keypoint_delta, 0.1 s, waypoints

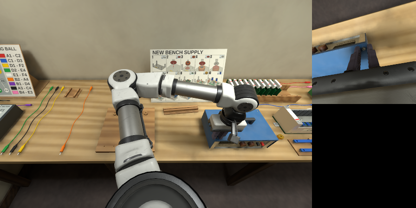R 254 508 277, 0 100 0, -100 0 1, 16. Base. Head 0 48. Camera 616, 0 74 67, 100 0 0

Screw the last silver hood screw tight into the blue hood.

R500491500499501501499501499 B500500500 E499498
